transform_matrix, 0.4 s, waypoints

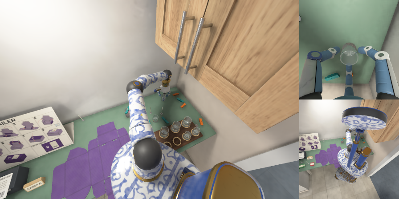R 280 -536 825, 0 0 -100, 51 -86 0, 53, tips 0 -34 147, 29 17 147, -30 17 146. Base. Head -54 50. Camera -15 89 1593, 38 -52 -77, -81 -59 0
matrix: 0.858 0.514 -0.004 0.280 0.514 -0.858 0.003 -0.536 -0.001 -0.005 -1.000 0.825; gripper: 0.053; thumb: 0.000 -0.034 0.147; index: 0.029 0.017 0.147; middle: -0.030 0.017 0.146
base: 0.000 0.000 0.000
head: -0.942 0.872

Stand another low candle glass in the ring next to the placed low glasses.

gripper: 0.037; thumb: 0.000 -0.026 0.147; index: 0.022 0.012 0.147; middle: -0.024 0.014 0.146
